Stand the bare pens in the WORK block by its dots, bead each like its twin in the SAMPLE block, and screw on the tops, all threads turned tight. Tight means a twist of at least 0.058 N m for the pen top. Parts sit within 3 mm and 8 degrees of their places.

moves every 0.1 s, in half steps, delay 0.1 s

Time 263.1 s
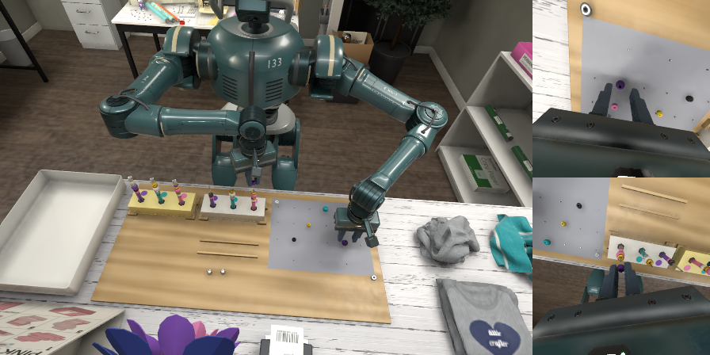C551 R495668383500600500405500468012e420615388 L567701357500600500400500506032e614633413

hold
R502500500502500500500
hold
R500500500
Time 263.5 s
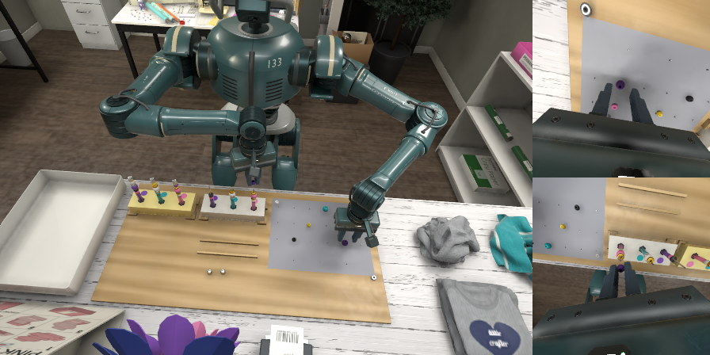C551 R495669383500600500404500471012e420615388 L567701357500600500400500506032e614633413

hold
hold
R500514498 L502518502
R500524496 L504536504
R502526496 L502542502e496506496
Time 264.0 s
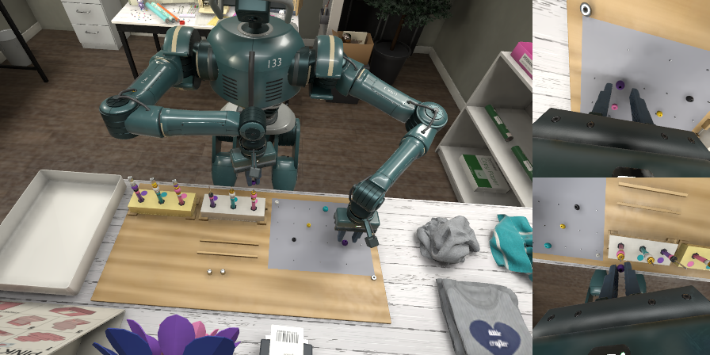C551 R495670383500600501404500471012e420617387 L567704357500600500400500506032e614634413

R502522498 L500534500
R500524500 L500518500
R500524500
R500516500
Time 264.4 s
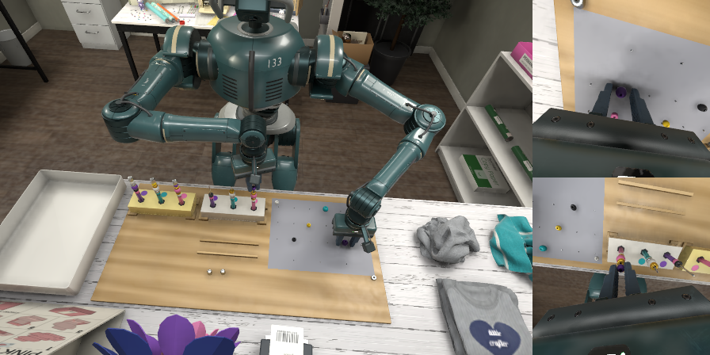C551 R495675383500600501404500471012e420618387 L567710357500600500400500506032e614635413

hold
R500502498
hold
hold
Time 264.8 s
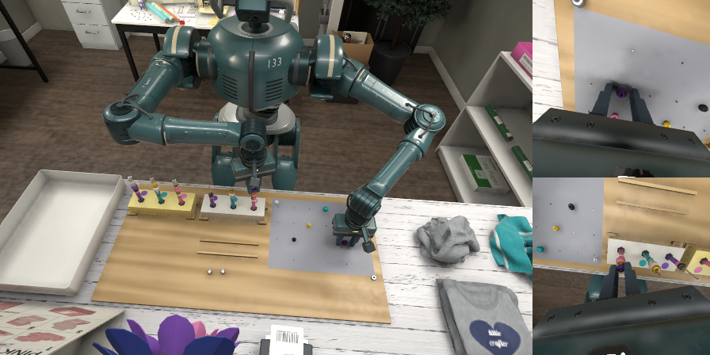C551 R495677382500600501404501471012e420620387 L567710357500600500400500506032e614635413

hold
hold
R500500500500500500520 L500500500502500502482
hold
L498500500500500500500
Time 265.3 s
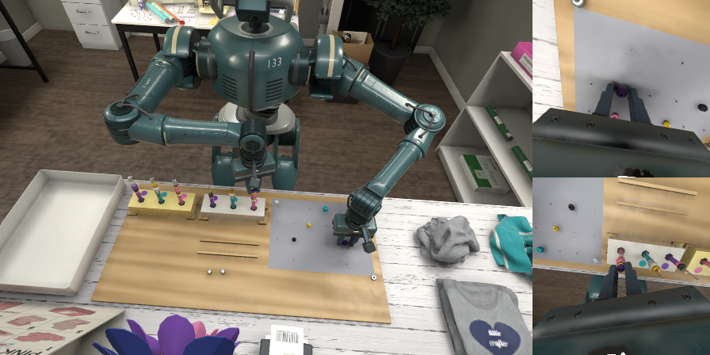C551 R495677382500600501404501471018e420620387 L567709357500600501400500506023e614635413

hold
L500500500
L500500500500500500495
R498488500 L498490500
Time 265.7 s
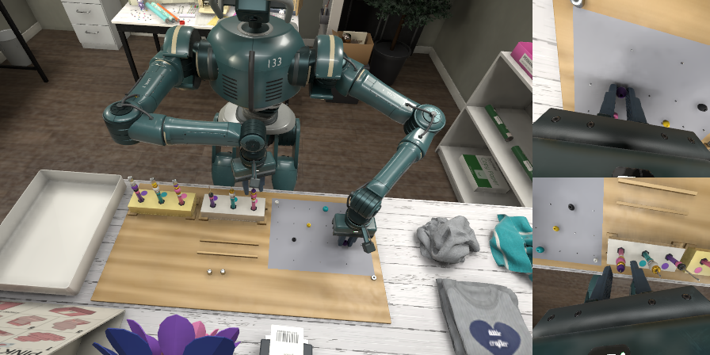C551 R495677382500600501404500471032e420620387 L567709357500600500400500506018e614635413

R498464500 L496474500
R487448491 L478458505
R473444480 L451448513
R448458463 L423444519
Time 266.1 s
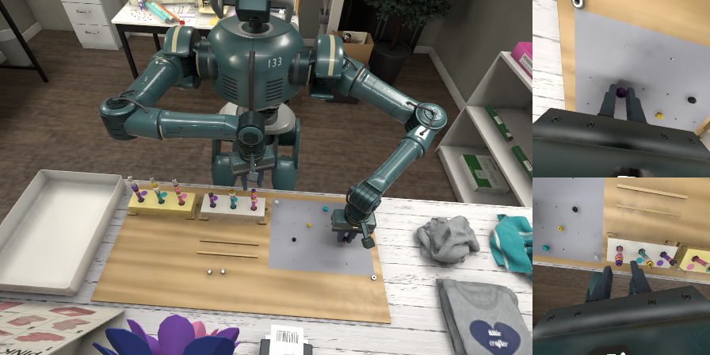C551 R492668381500600501404500471032e417615388 L562702359500600500400500506018e613633412

R427474446 L407444524
R410492436 L399444526
R408506434498500502500 L397446526
R406518432 L395448525
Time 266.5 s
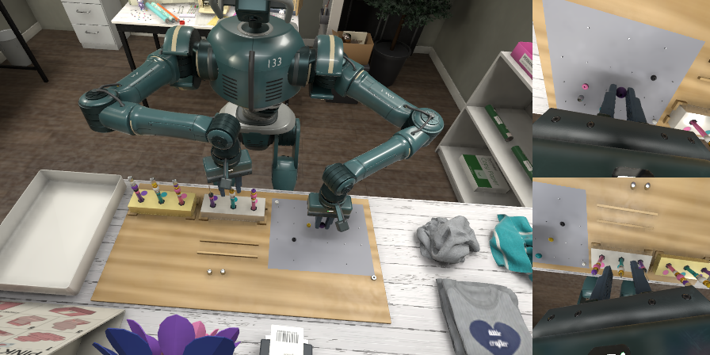C551 R477665370501600501404501471032e407614391 L544691363500600500400500506018e608632405

R406524432 L395450527e438484442
R408530434 L395452527
R410534436 L395452527
R410536436 L393454527
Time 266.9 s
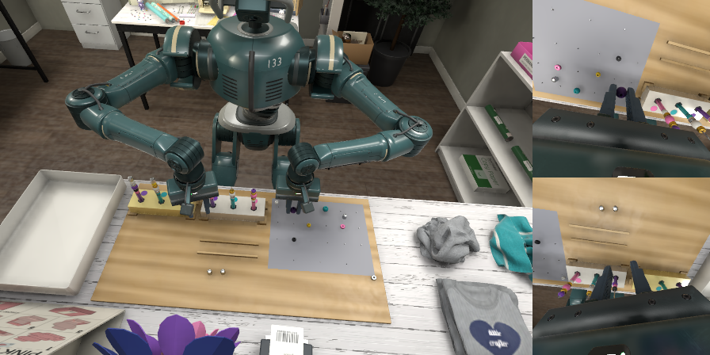C551 R458670356500600500404500471032e396617397 L522681368500600500400500506018e595630393

R410536436 L391456527
R420534443 L391458527
R437530454 L391460527
R460520472 L391464527
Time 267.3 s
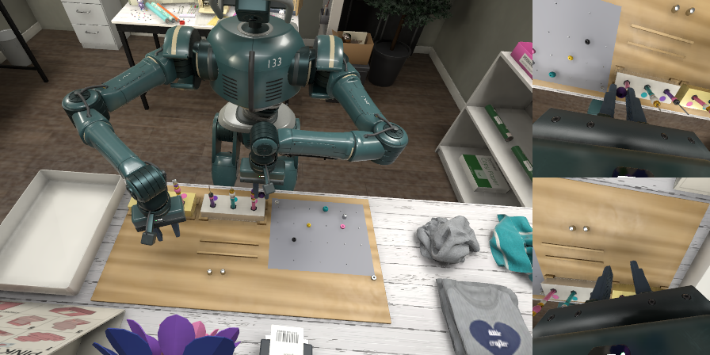C551 R439678342500600500404500471032e391622400 L496670375500600500400500506018e570625381

R481508485 L390466529
L388472529
L391482527
L409498522
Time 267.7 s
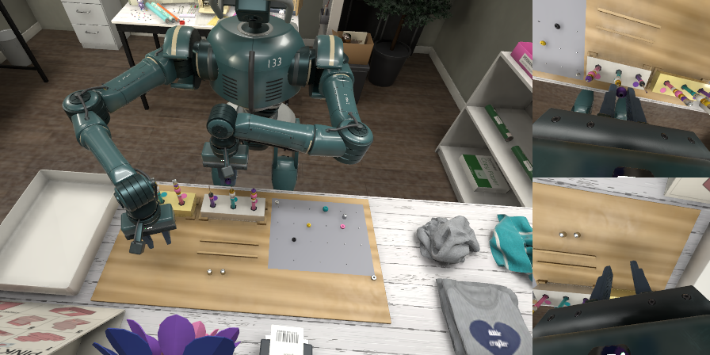C551 R436679340500600500404500471032e391622400 L472664381500600500400500506018e546621379

R500500500 L437516516
L464522508
L486514503
hold
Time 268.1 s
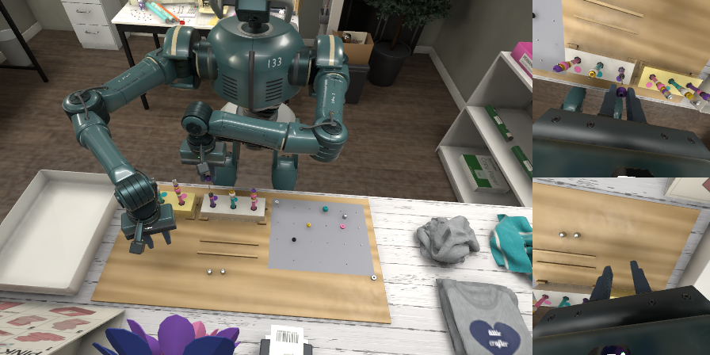C551 R436679340500600500404500471032e391622400 L463667383500600500400500506018e538622380

L502502500
hold
hold
L500500500
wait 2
L498516500
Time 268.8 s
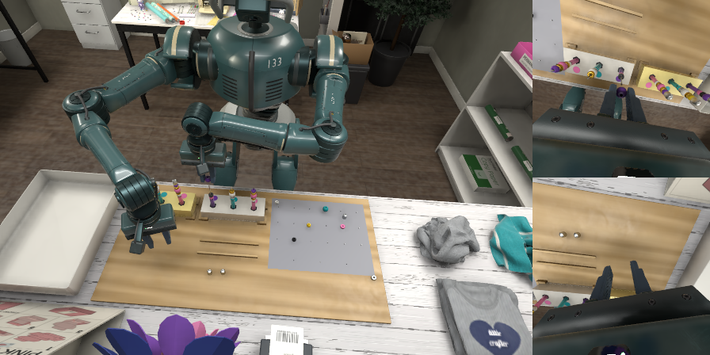C551 R436679340500600500404500471032e391622400 L463668383500600500400500506018e538622380

L498530500
L498532502
L500528500
L500530500
